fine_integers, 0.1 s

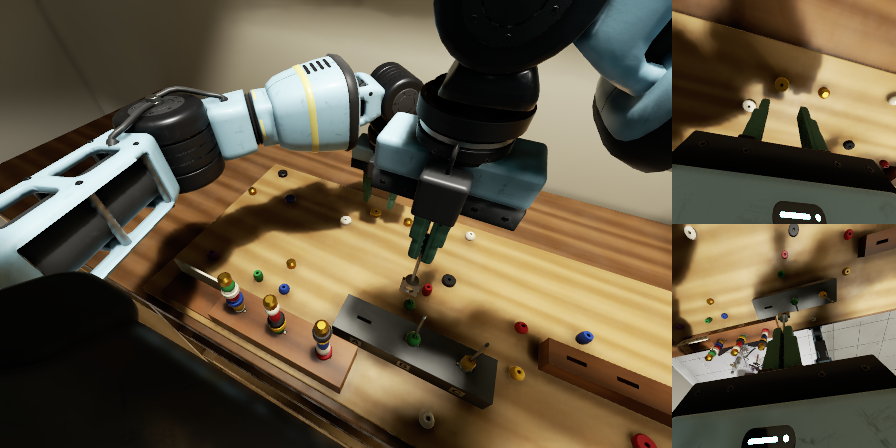R 400 37 1038, -1 -1 -100, -1 -100 1, 2. L 625 150 875, 0 0 -100, 0 -100 0, 40. Base. Camera 199 36 1268, 61 30 -74, 45 -90 0
40042,3671,103798,31346,-224,-212,250,62490,15015,87530,-31415,-23,47,3963,0,0,0

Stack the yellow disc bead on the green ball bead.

39367,7245,100598,31398,-226,-68,0,63733,15637,86730,-31406,-23,-82,3963,20,-4,5
